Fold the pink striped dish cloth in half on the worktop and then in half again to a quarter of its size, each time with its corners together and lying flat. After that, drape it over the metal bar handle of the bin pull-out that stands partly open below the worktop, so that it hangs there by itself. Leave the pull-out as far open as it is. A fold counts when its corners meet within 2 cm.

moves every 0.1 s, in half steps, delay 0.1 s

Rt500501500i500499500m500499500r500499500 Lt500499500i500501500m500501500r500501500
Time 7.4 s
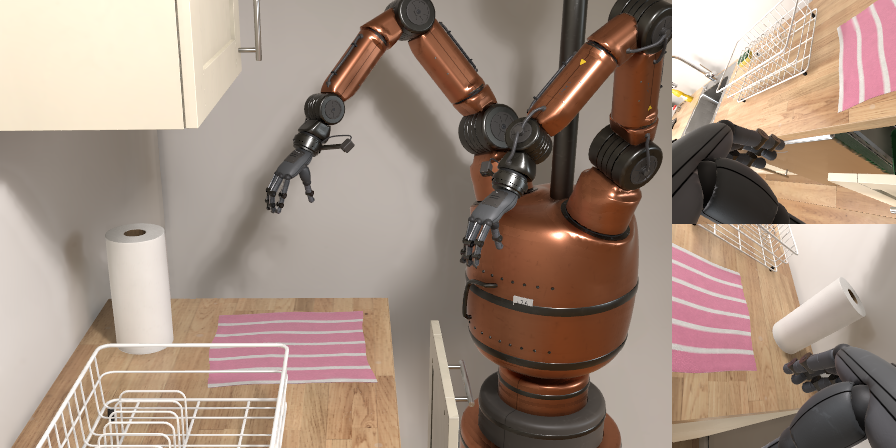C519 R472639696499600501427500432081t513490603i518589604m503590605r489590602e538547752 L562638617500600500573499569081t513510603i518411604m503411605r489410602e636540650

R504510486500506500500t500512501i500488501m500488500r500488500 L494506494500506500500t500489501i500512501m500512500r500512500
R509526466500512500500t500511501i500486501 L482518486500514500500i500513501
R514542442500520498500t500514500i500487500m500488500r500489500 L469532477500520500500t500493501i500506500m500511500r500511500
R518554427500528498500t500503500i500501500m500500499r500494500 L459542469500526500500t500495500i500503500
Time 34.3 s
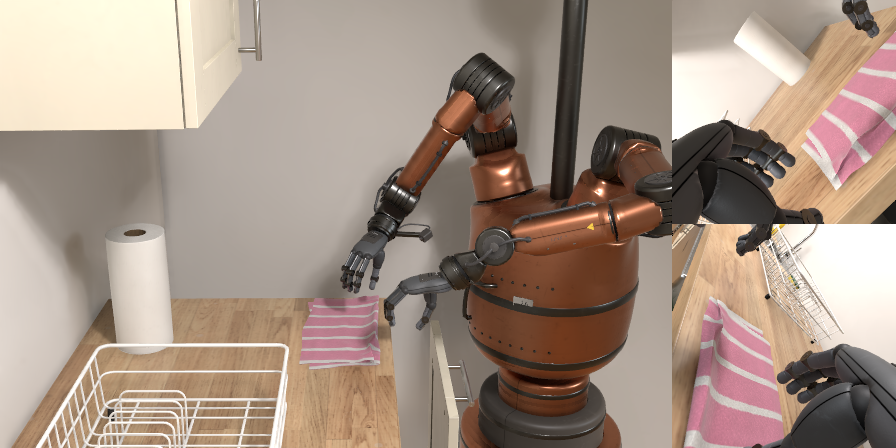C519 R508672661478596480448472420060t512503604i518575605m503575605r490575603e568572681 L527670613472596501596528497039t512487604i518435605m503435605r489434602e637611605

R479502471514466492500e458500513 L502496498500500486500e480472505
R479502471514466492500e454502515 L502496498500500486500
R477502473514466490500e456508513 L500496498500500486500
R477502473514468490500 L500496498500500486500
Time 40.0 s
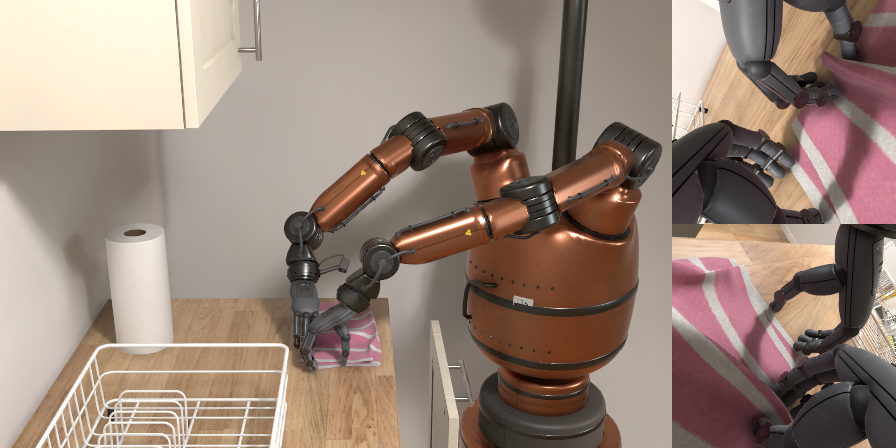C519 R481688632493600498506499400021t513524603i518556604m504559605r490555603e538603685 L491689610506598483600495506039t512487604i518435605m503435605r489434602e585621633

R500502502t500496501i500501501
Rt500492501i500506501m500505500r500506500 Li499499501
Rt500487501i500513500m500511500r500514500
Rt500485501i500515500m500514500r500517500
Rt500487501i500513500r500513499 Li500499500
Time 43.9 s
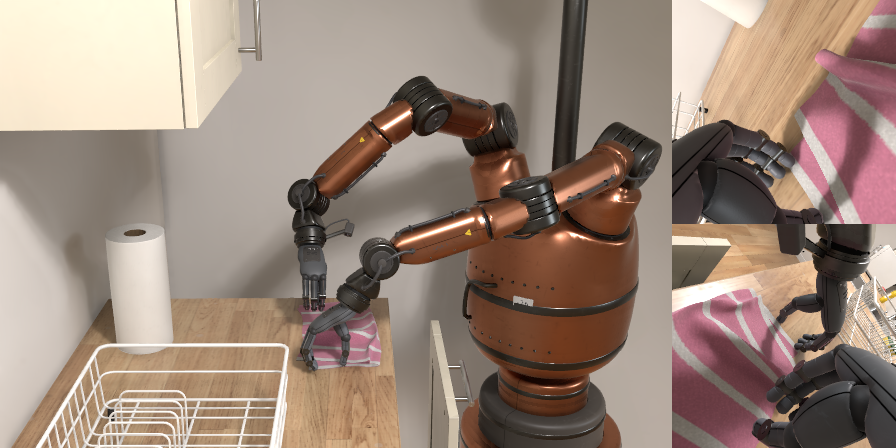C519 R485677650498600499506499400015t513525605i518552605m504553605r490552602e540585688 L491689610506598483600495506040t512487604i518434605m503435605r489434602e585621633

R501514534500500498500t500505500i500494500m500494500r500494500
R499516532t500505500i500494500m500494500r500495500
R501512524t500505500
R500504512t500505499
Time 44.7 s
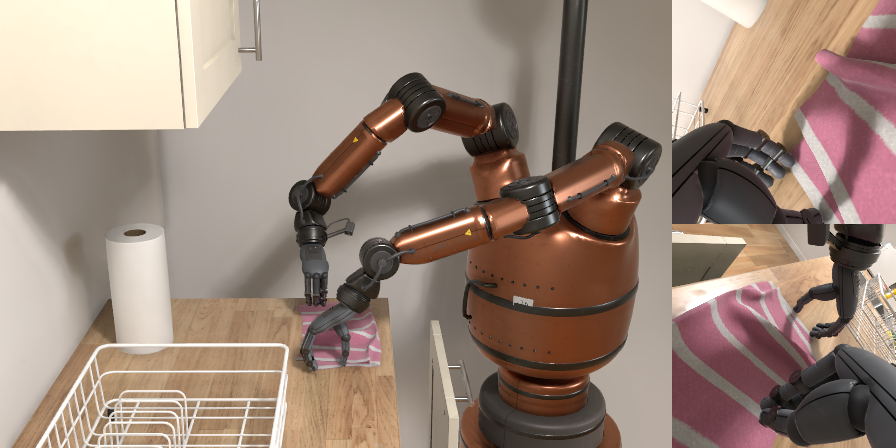C519 R486680661500600499506499400000t512535604i518541605m503540605r490542603e537584691 L491689610506598483600495506039t512487604i518434605m503435605r489434602e585621633

Rt501504499i498496499m500500499
R500512500t500499500i499499499m499501500e502512494
R500524500i500498499
R500528500t501500499
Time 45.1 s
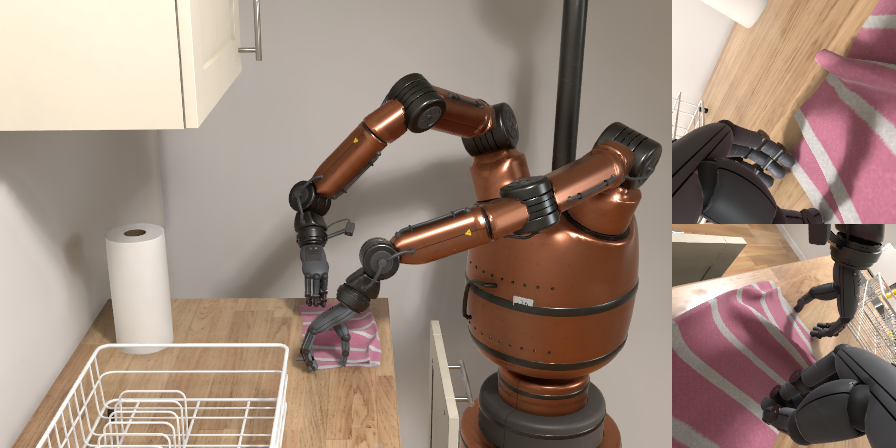C519 R486680661500600499506499400000t512537603i518543606m503541605r490542603e538585690 L491689610506598483600495506039t512487604i518434605m503435605r489434602e585621633

R500524500
R500522500
R500520500t500501500
R500512500m500499500
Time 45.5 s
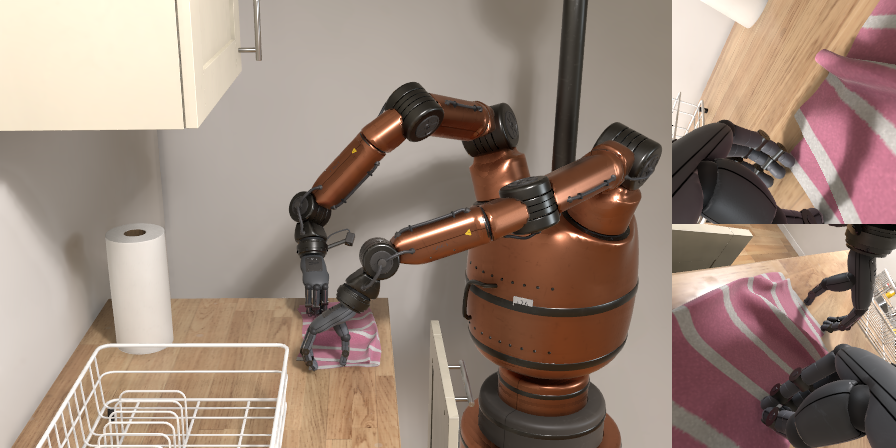C519 R486687661500600499506499400000t512536603i518543605m503541605r490542603e536589690 L491689610506598483600495506039t512487604i518434605m503435605r489434602e585621633

Ri500497499r500498500 Li501499500
R500502502t502514494i499490496m501495498r500496500
Rt504527485i498482491m501491495
Rt506534477i496477487m501489493
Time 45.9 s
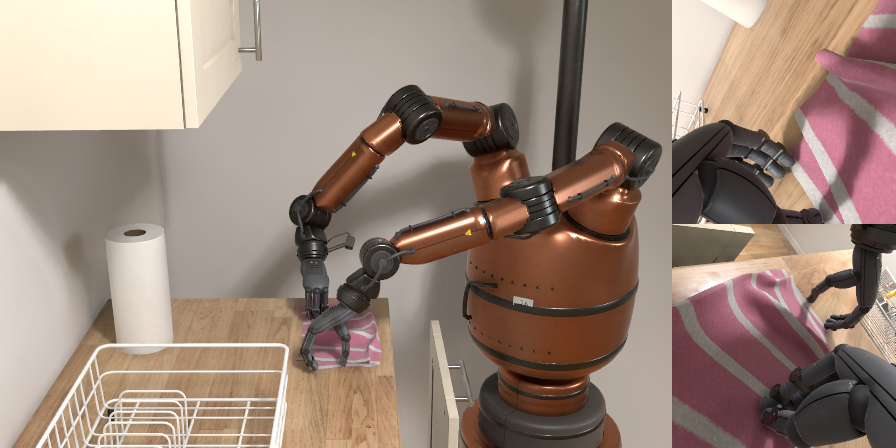C519 R486688661500600499506499400000t512536603i519541605m503540605r490541603e536590690 L491689610506598483600495507040t512487604i518434605m503435605r489434602e585621633

hold
Rt506531479 Li500499500
R502500508500504500500t507530479
R504500518500510500500
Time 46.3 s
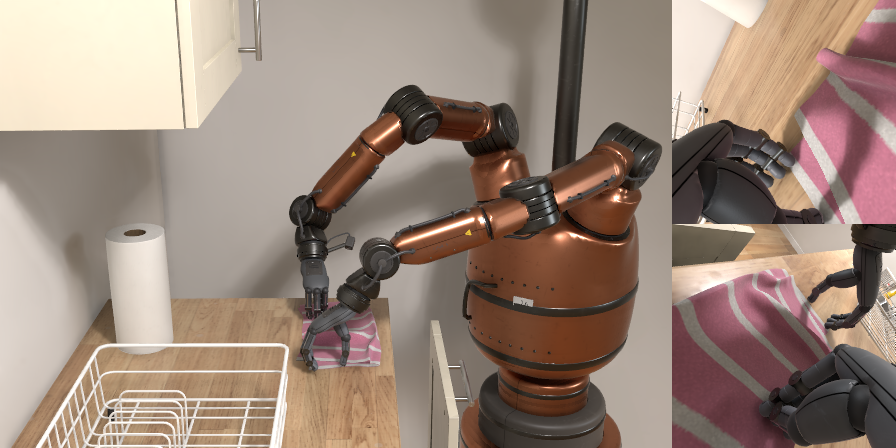C519 R486688661500600499506499400000t511540602i518538604m504540604r490538603e536590690 L491689610506598483600495507040t512487604i518434605m503435605r489434602e585621633

R507502522500514500500
R509502522502512500500
R509500522502512500500
R509502522500512500500
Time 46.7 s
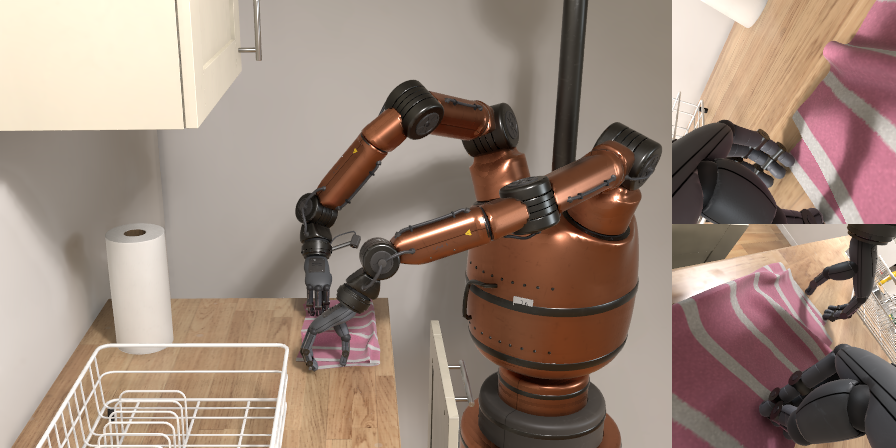C519 R487688664500600499498499400000t511541602i518538604m504540604r490538603e536587690 L491689610506598483600495507040t512487604i518434605m503435605r489434602e585621633

R506502514 Li500500501
hold
hold
hold
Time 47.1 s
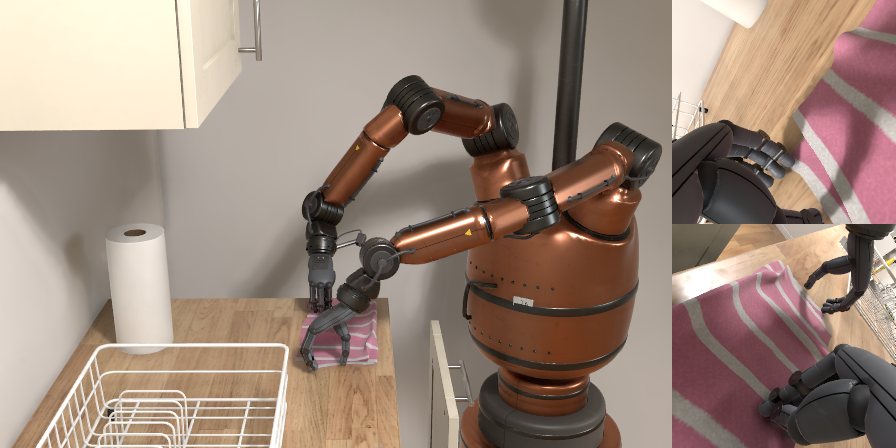C519 R489688668500600499492499400000t511541602i518538604m504540604r490538603e537585691 L491689610506598483600495506040t512487604i518434605m503435605r489434602e585621633

R498486500 L502490500
R498474502 L500476500t500499500i500501500r500505500
R494472506500500502500 L494472504500500504500t500494499i500505499m500502499r500507500
R492478512500500506500e506486500 L488476510498500508500t500496500i500506499m500505500r500505500e504494492
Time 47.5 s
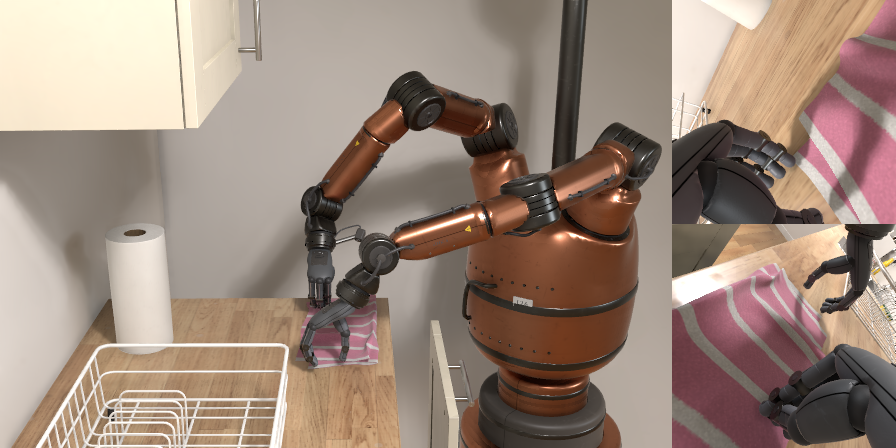C519 R488685668500600499492499400000t511541602i518538604m504540604r490538603e537583691 L490686610506598483600495507039t512486604i518435606m503435605r489436602e585620633

R488486516500500508500e504492500 L484486510496500508500t500496500i500504500
R486494518500500508500t506527482i498483490m500491495r500504500e498496504 L482494512498500510500t500499500i500501500m500499500r500502500
R483496520498500508500t504521488i499488494m500494497e494498506 L480498515498500510500t501492499i500504499m500501499r500503500
R483496520498500510500t502513492i500493497m499496498 L480496513498500510500t500497500i500505500m500505500r500506500
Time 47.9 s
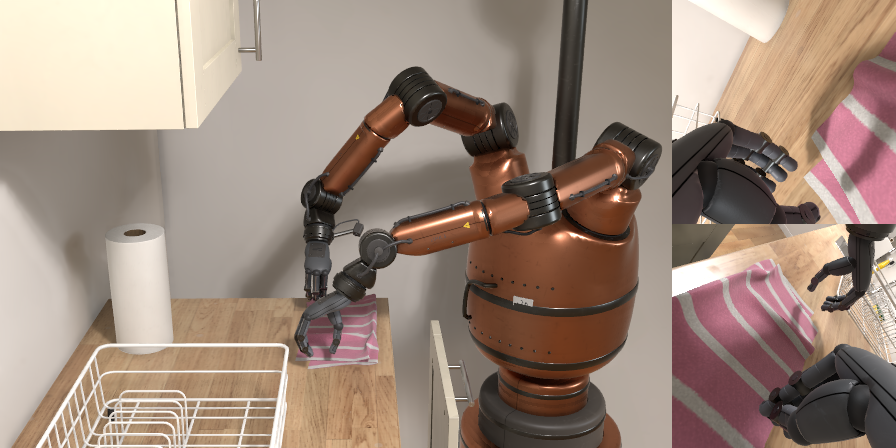C519 R486683671495600499492499400000t511541602i518538604m504540604r490539602e538581692 L487683612500598482600501506030t513482604i518440605m503439605r489440602e586619632

R485496520500500510500t501505497i501497499m499498500 L480496513496502512500t500497500m500504500
R485496520500500508500t500496500i501502501m499501501 L482496512496502512500t499498501i500503501m500508501r500506500
R484496518500500508500 L482496512498500510500i500505500m500504500
R484496518498500510500 L480496515498500510500t500497500i500505500m500505500r500506500
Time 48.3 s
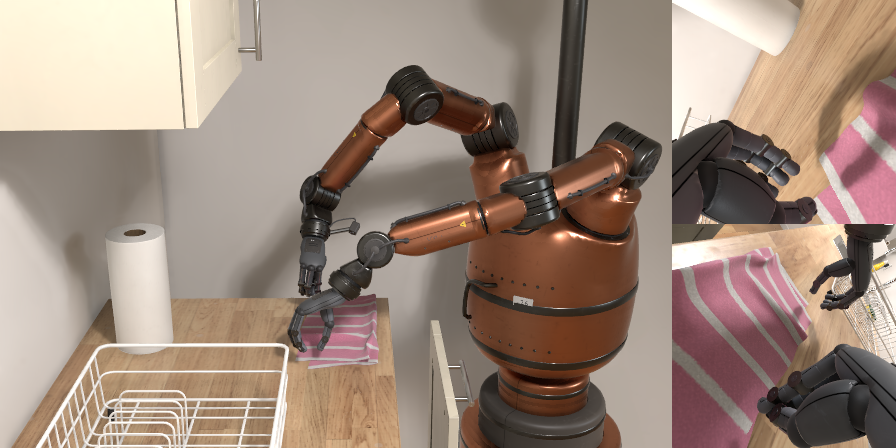C519 R482682676487599499492498400000t511540601i520539605m502541605r490542603e537581693 L482682615491598480599510506020t513477604i518445606m503444605r489447602e585619633

R485498520498500510500i500501500 L480498515498500512500t500496500i500506500m500505500
R487498520500500508500t499497500 L482498512496500512500t500495500i500505500m500505500r500506500
R490504514500500506500 L486504510498500508500i500506500m500505500r500506500
R492510510500500506500i501503501 L490508508498502506500t500496500i500506500m500505500r500505500
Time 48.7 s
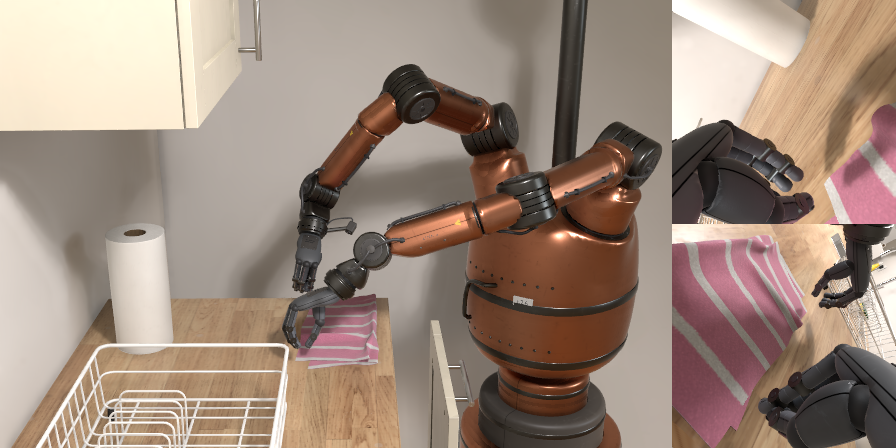C519 R478681680481598498493497400000t511538601i519539604m502541605r490542603e535580695 L478682618483596478598518505009t513473604i518452606m503450605r489453603e584619634

R496514506 L494514504t500495500i500506500m500505500
R500514502 L498514500t500495500m500505500
R500508500t499498501i501503501 L500510500t500495500m500505500
Lt500495500m500503500
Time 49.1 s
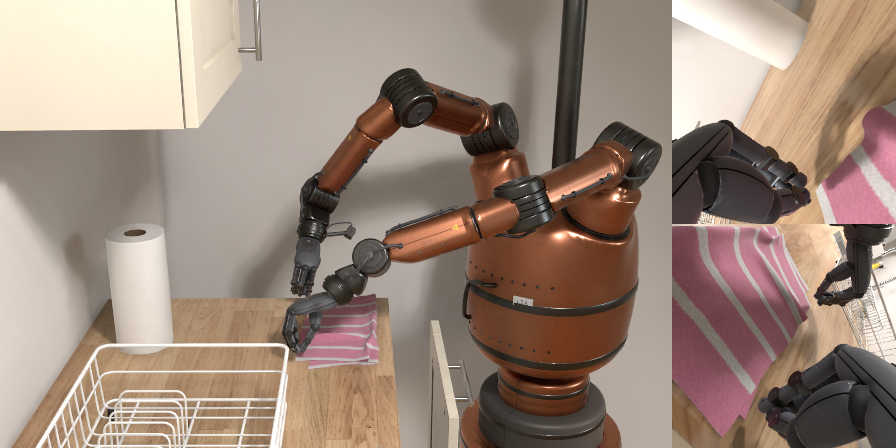C519 R477684681479598498493497400000t511538600i519540605m502541605r490542603e534582695 L477685618482596478598520505000t513468605i518458606m503456606r489457603e583622636

Lt501495498i500503499m500502499
R502500500 Lt501490496i499506498m500503498
Rm501500500 Lt501496498i500502499m500501499
Lt501496499i500503499m500501500
R500504502 L502502498t501496499
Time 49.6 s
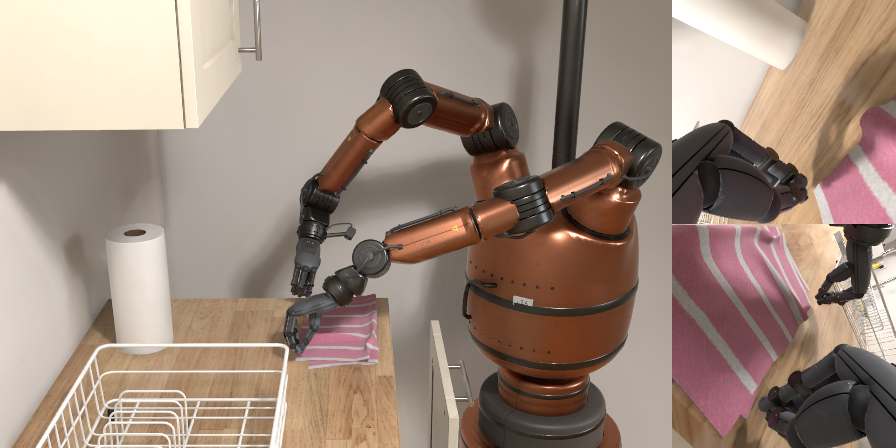C519 R477685681479598498493497400000t511538601i520540605m503541605r490542603e534583695 L477685618482596478598520505000t512466604i518459605m503459605r489457603e583622636

R496510506 L504510498
R496516506 L506516498
R498518504 L504518498i499502499
R500512502 L502514498
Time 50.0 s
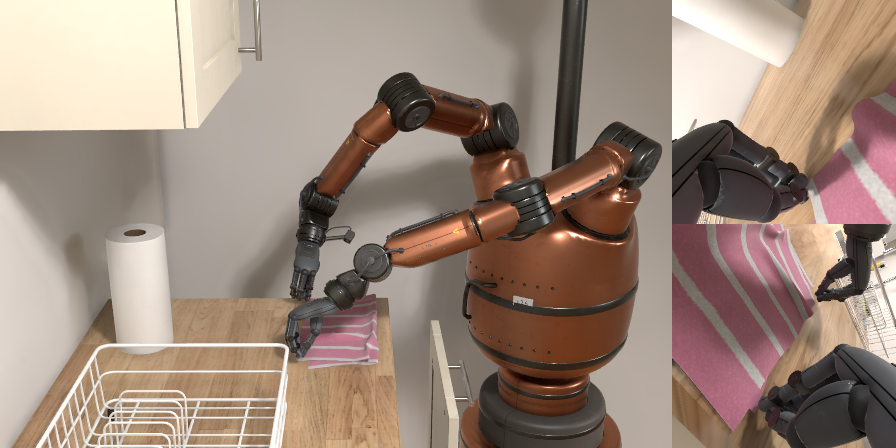C519 R477687682479598499493497400000t511538601i520541605m503541605r490542603e533584695 L478688618481596478598520505000t512466604i518459605m503459605r489457603e583623636

Ri500499500m500499500r500496500 L500506500
R500504502t501512495i499492496m500494497 Lt501492497i499507497m500502499r500505500
Rt504525487i497484492m501490495 Lt502485494i499511495m501504498
Rt505531480i496482490m502488493 Lt503479491i499513494m501505497
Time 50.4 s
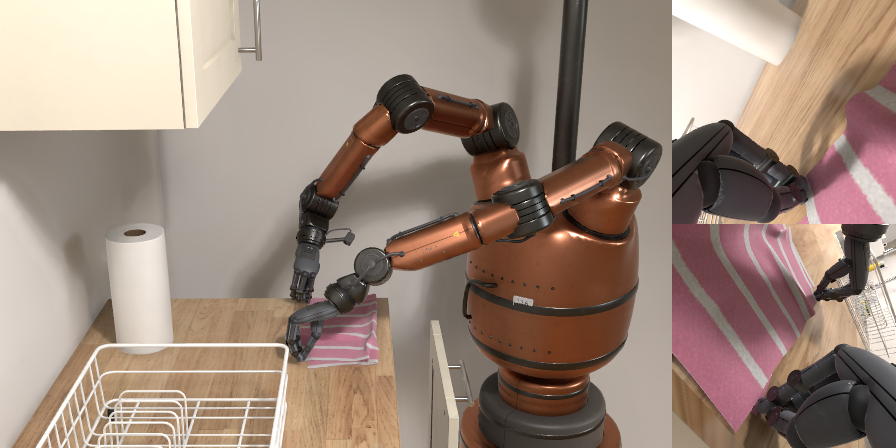C519 R477688682479598498493497400000t511540600i520536603m502540605r490539603e532586695 L478689618481596478598520505000t511466604i517461604m503459605r489460603e583624637

Rt505527482i496485491m502489493 Lr500501499
Ri498482489
Lt505481492
hold
Rt507524484i498483489 L504500496
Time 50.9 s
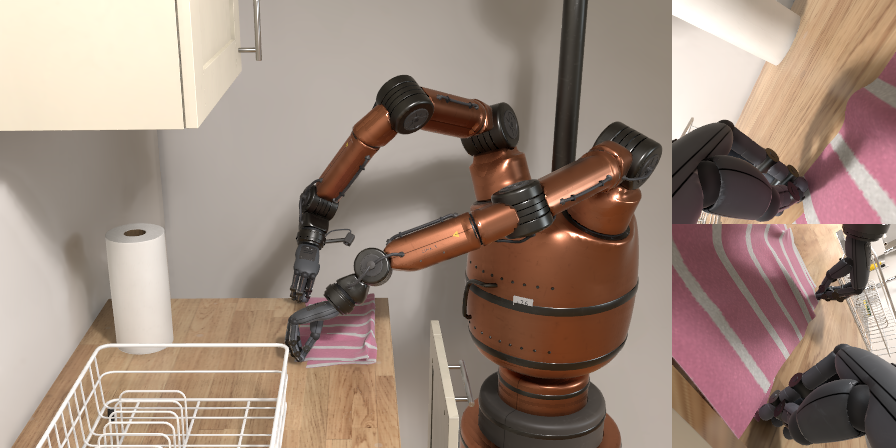C519 R477689682479598498493497400000t511546599i517535603m503540605r490538603e532586695 L478689618482596478598520505000t510463604i517461604m504458605r489462602e583624637

L506500488
L508498484
L508500484
Rt507524483m502488492 L508500484
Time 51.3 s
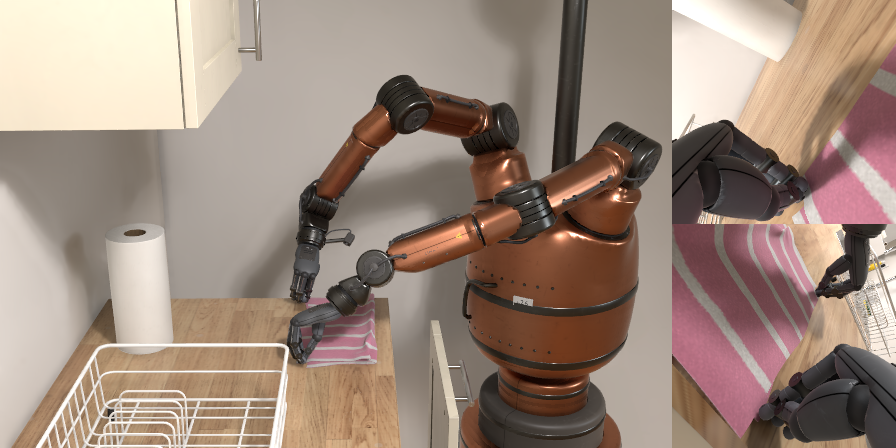C519 R477689682479598498493497400000t511547599i517535603m503541605r490538603e532586695 L479689615482596478598520505000t510463604i517461604m504458605r489462602e583624636

L510500486
L510498486
Rt507523483m502488493 L510500488
L510500490
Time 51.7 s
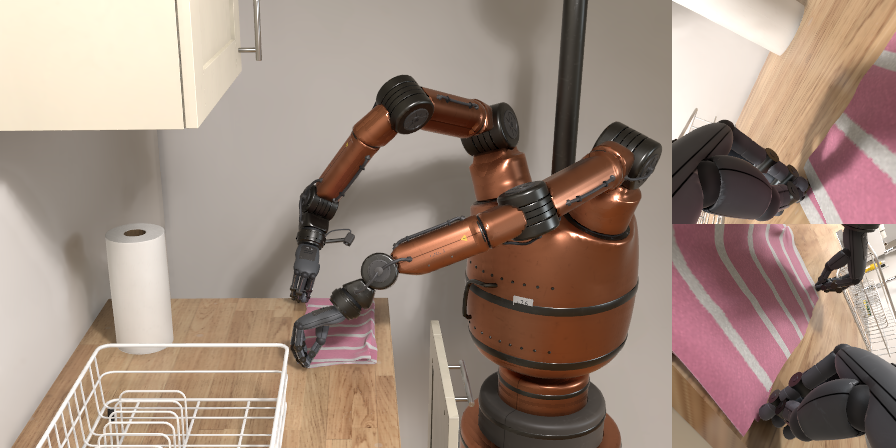C519 R477688682479598498493497400000t511548599i517535603m502540605r490538603e532586695 L480689612482596478598520505000t510463604i517461604m504458605r489462602e585624634

L510498490
L506498492
hold
L500500500
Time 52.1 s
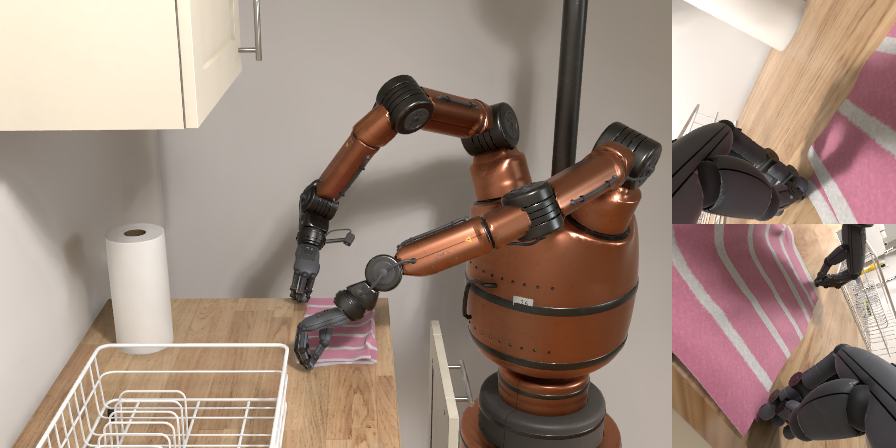C519 R477688682479598498493497400000t511548599i517535603m503541605r490538603e532586695 L482689610481596478598520505000t510463604i517461604m504458605r489462602e586624632

hold
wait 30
L500486500
L500474504
L494478516
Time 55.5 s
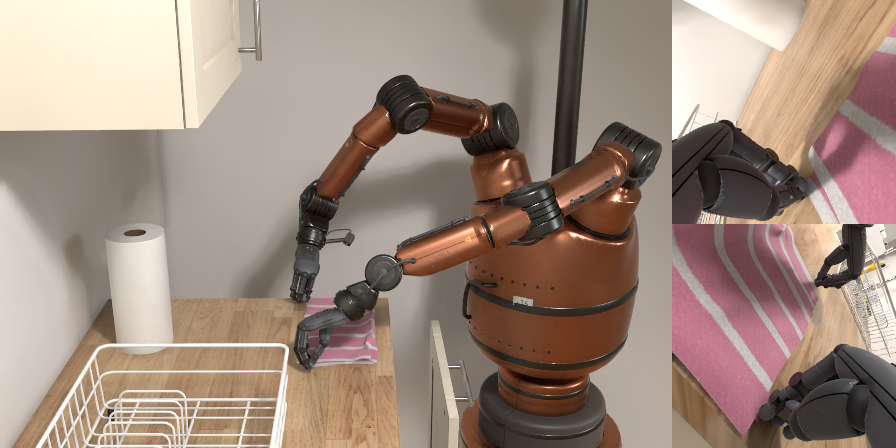C519 R477689682479598498493497400000t511548599i517535602m503541605r490538603e532586695 L482689610482596478598520505000t510463604i517461604m504458605r489462602e587623632

L487490526
L483496534
L485500534t504489496i500505498m500504498r500496500e488506512
L489506524t503496498i501500499m500501499
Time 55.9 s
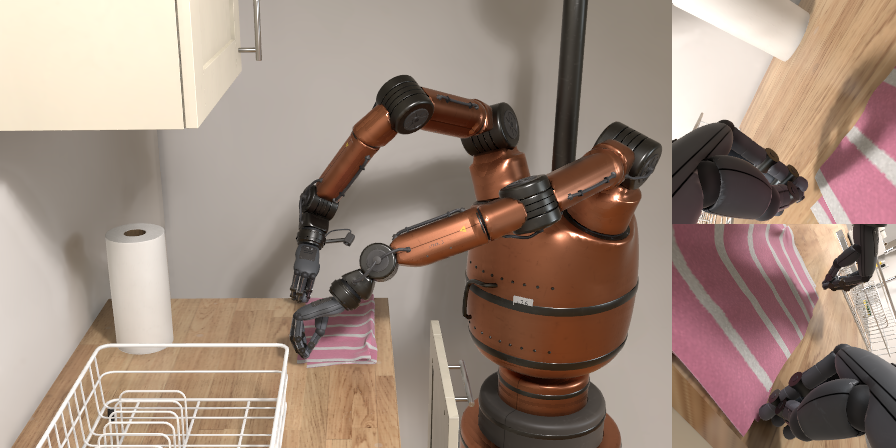C519 R477689682479598498493497400000t511548599i517535602m503541605r490538603e532586695 L480685615482596478598520505000t510463604i517461604m504458605r489462602e585621633

L494514514t502500500i501499501m499500500
L496518508t501500499i501499500
L498518502t501498499
Lt501497499i500501500m500501500
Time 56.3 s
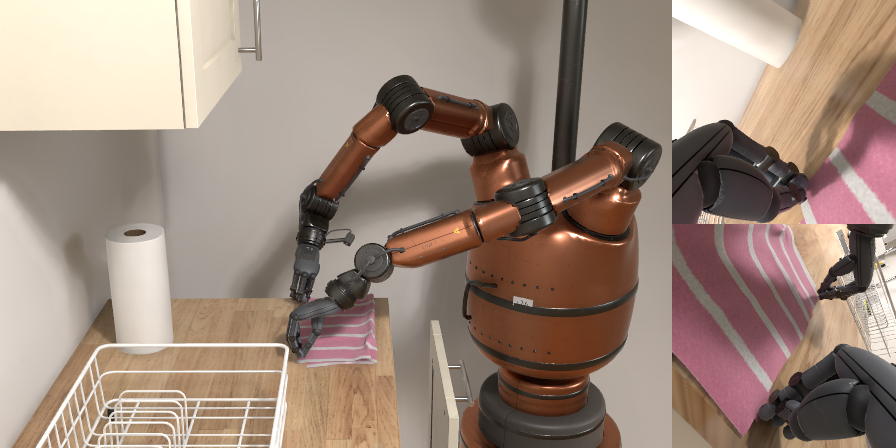C519 R477689682479598498493497400000t511548599i517535602m503541605r490538603e532586695 L478688619482596478598520505000t511465604i519459605m503458605r489458602e583623635

L502504500i499505498r500504500
L502502500t502491497i498509497m501503499
Lt503484493i498512494m501505497
Lt504482492i498512494m501506497
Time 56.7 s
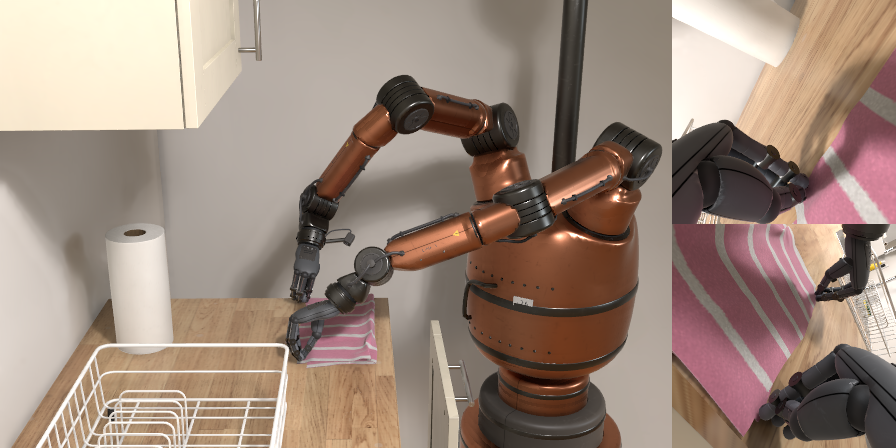C519 R477688682479598498493497400000t511548599i517535602m503541605r490538603e532586695 L478689619481596478598520505000t511465604i519460605m503458606r489460602e583624636

Li499512494
Lt506483493
Lm501507496
hold
Li499510495
hold
L504500498t505485493
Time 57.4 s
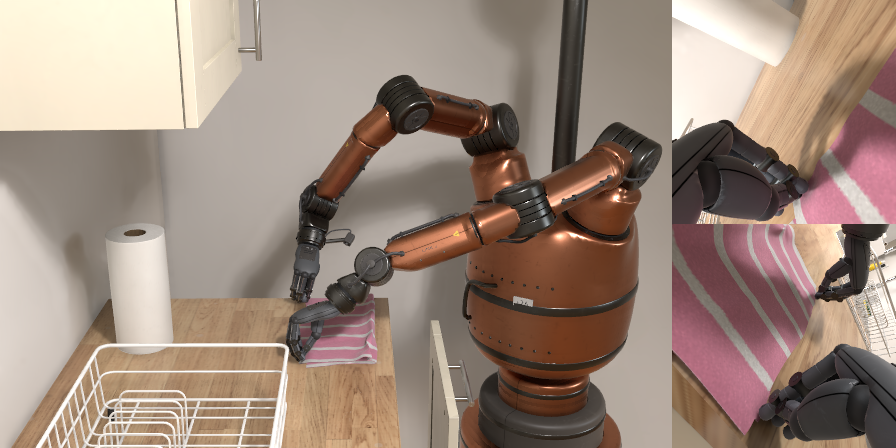C519 R477689682479598498493497400000t511548599i517535602m503541605r490538603e532586695 L478689619482596478598520505000t510461603i517463604m503457606r489462602e583624636

L508500494
L510500490
L510500490
L510500490
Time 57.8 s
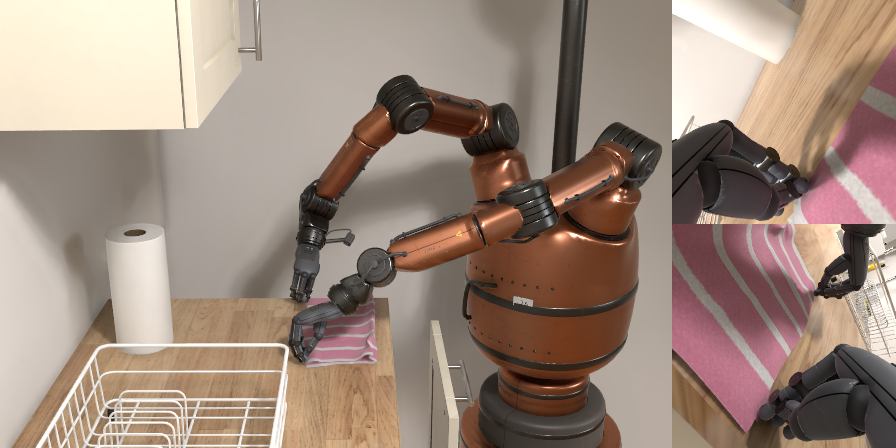C519 R477688682479598498493497400000t511548599i517535602m503541605r490538603e532586695 L479689617482596478598520505000t510461603i518463603m503457606r489462602e584624634

L510500490
L510500490
L510500490
hold
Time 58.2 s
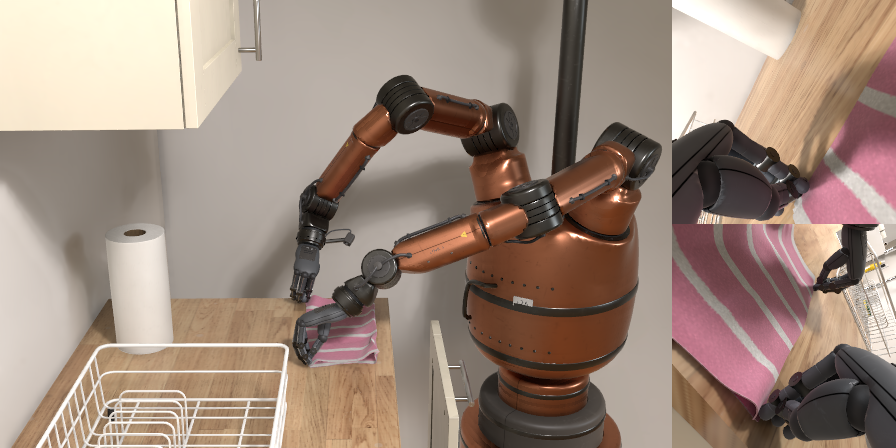C519 R477689682479598498493497400000t511548599i517535602m503541605r490538603e532586695 L481689615482596478598520505000t510461603i518463603m503457606r489462602e586623632

hold
hold
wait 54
R500494500t505517489i498487492m501490494 L502492500t504489496i498507497m500506497
R496488500t506518488i498486492m501489494 L502482498t504487494i498508496
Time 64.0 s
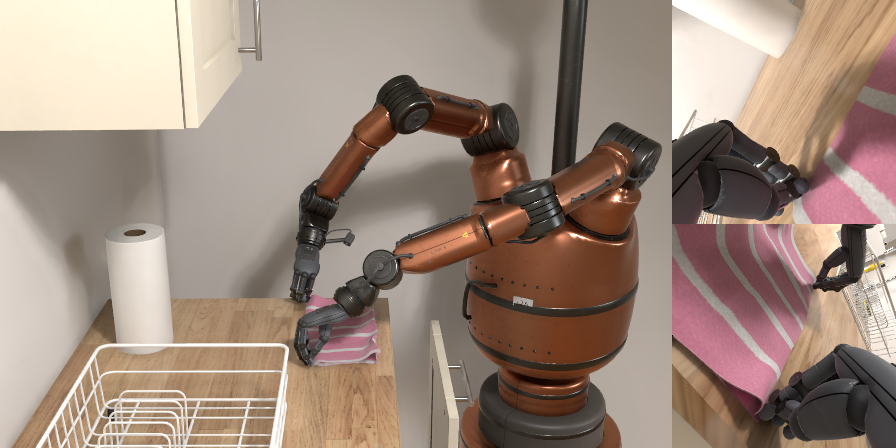C519 R477688682479598498493497400000t511548599i517535602m503541605r490538603e532586695 L482689615482596478598520505000t510461603i518463603m503457606r489462602e587623632

R486480498t504510494i499493496m501495496r499504500e500494502 L502470492t503494497i498503498m500502498r500496501
R478472497500498498500t502495502i500502500m500502499r500507500e498494504 L506460488502500500500t502502500i498497501m500499499r500493501
R482462486500496494500t501472505i501522502m499517500r499523501e502488504 L519456477506504496500t502520502i500482502m499484500r500480501
R491454474502492490500t501482506i501518504m499510501r500511500 L535454471512508494500t503510502i501488501m500494499r500493500
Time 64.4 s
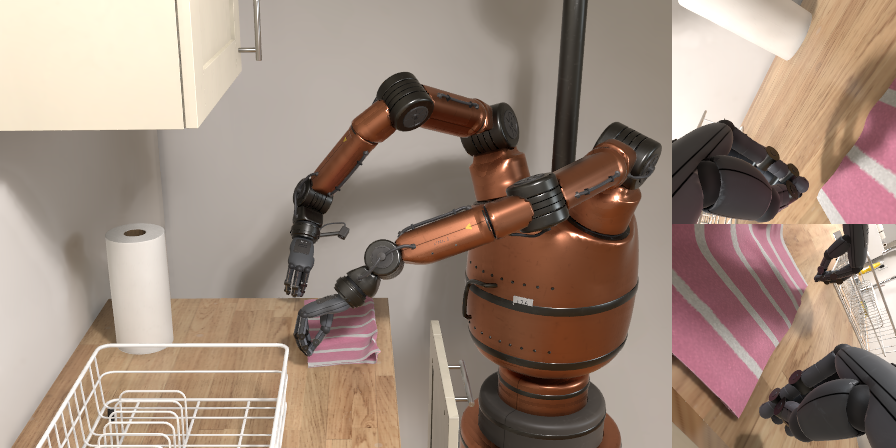C519 R473684681480598498494497400000t512547599i517536602m504543605r489543602e532584695 L483682612482596479598519505000t510461602i518462604m503455606r489457603e588619630

R507452460502490488500t501470506i500525503m500518501r500514499 L551454473514510492500t503520502i501477502m501487500r500485499
R521458449502490486500t500477507i502518506m500509502r501501499 L563458476514508492500t501505501i499493501m501498500r500497499
R535472443502494488500t500464507i503528507m500519502r501512500 L570470488514506492500t500513500i499486500m501488500r501490499e565480452
R546488437500498490500t501468503i501528503m500517501r501514501 L574480502512504492500r501491500
